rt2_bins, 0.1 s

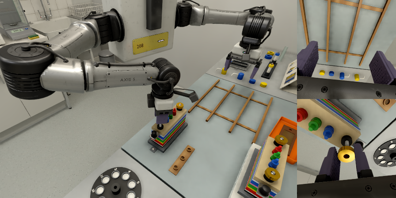R 407 -190 1002, 0 -1 -100, 87 -49 0, 28. L 441 201 1078, 0 0 -100, -97 -25 0, 94. Base. Camera 733 -476 1418, -64 46 -62, 58 81 0

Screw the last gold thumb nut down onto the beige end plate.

0 129 128 126 128 128 128 255 128 128 128 128 128 128 0 128 128 128
